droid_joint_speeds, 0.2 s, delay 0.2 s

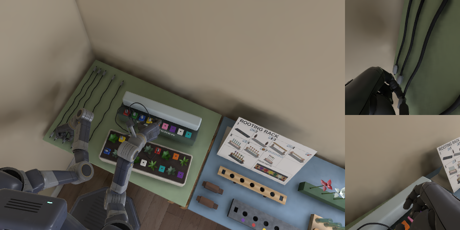R joints -41 35 24 109 -32 -84 68, 570 -88 310, 56 43 -71, 62 -79 0, 16, tips 17 25 106, 17 68 108, 6 43 74, -10 40 66, -21 39 60. L joints -32 40 73 60 -87 -99 51, 355 328 18, -70 -10 -71, 5 -99 9, 2, tips 18 -34 106, 18 -58 108, 7 -45 63, -10 -43 56, -22 -42 51. Torso joints 626. Base. Camera 200 -272 1477, 36 7 -93, 40 -91 8

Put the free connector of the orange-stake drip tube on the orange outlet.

[0.00, 0.00, 0.00, 0.00, 0.00, 0.00, 0.00, 0.82, 0.000, 0.000, 0.000, 0.000, 0.000, 0.000, 0.000, 0.000, 0.000, 0.000, 0.000, 0.000, 0.000, 0.000, 0.000, -0.35, 0.05, -0.01, 0.75, 0.19, 0.11, -0.39, 1.00, 0.000, 0.005, 0.000, -0.001, -0.005, 0.005, 0.000, 0.000, 0.000, 0.000, 0.000, 0.000, 0.000, 0.000, 0.000, -0.001, 0.000, 0.000, 0.00]
